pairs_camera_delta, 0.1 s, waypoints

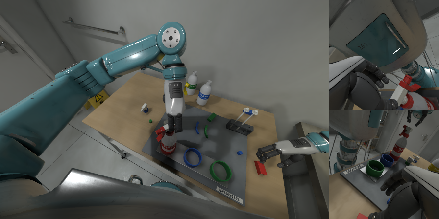R 427 211 438, -13 80 59, -96 -25 12, 52, tips 15 13 125, 21 81 125, 4 80 125. L 21 37 361, 0 62 79, -15 -78 61, 38, tips 16 -21 124, 21 -73 125, 4 -73 125. Base. Camera 1397, 0 -62 -78

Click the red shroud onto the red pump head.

R: position x=+19 y=+25 z=+22 rotation rx=+3.6 ry=+0.1 rz=-6.9 grip=-1 index index_x=+0 index_y=+0 index_z=-1 middle middle_x=+0 middle_y=+0 middle_z=+0 | L: position x=+0 y=+0 z=+0 grip=+1 thumb thumb_x=+0 thumb_y=+0 thumb_z=+0 index index_x=-1 index_y=+0 index_z=+0 middle middle_x=+0 middle_y=+1 middle_z=+0 | base forward=+0 left=+0 turn_left=+0.0
